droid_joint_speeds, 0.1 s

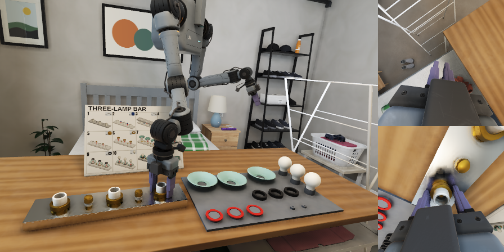R joints 13 -1 64 73 47 -72 -14, 244 -570 45, 0 0 -100, -100 10 0, 59. L joints -14 10 1 124 -5 -82 4, 438 301 271, 48 13 -87, -4 -98 -17, 14. Torso joints 779. Base. Camera 558 -1138 446, -37 90 -26, 92 40 8

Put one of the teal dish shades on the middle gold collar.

[-0.04, 0.00, -0.06, 0.07, 0.07, -0.07, -0.02, 0.31, 0.00, 0.00, 0.00, 0.00, 0.00, 0.00, 0.00, 0.85, 0.000, 0.000, 0.000, 0.00]
